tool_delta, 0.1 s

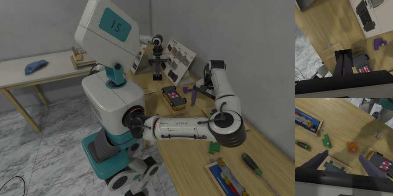R 274 573 555, 0 100 0, -61 0 79, 128. L 51 590 965, -1 100 0, 100 1 -3, 5. Base. Camera 1506, -3 65 76, 100 5 0

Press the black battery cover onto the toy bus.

R500500500500500500500 L455536499499499488495 B500500500
